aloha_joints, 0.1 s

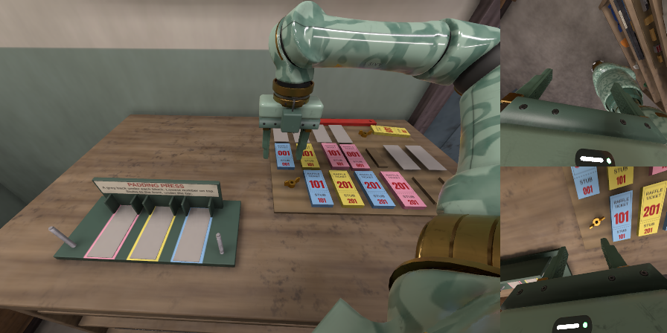R joints 150 68 -118 123 148 -113 128, 425 -309 129, 0 1 -100, -63 -77 -1, 62. L joints -30 76 62 139 148 -138 90, 320 404 58, 0 0 -100, 0 -100 0, 110. Torso joints 196. Base. Head -37 41. Camera 199 -50 385, 60 -45 -66, -60 -80 0
[-0.525, 1.324, 1.078, 2.423, 2.578, -2.402, 1.579, 1.00, 2.612, 1.180, -2.062, 2.147, 2.580, -1.970, 2.237, 0.57, 0.196, 0.000, 0.000, 0.000, -0.643, 0.724]

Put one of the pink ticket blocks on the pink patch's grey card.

[-0.526, 1.325, 1.083, 2.424, 2.583, -2.406, 1.583, 1.00, 2.634, 1.353, -2.043, 2.151, 2.634, -2.166, 2.225, 0.57, 0.195, 0.000, 0.000, 0.000, -0.643, 0.724]
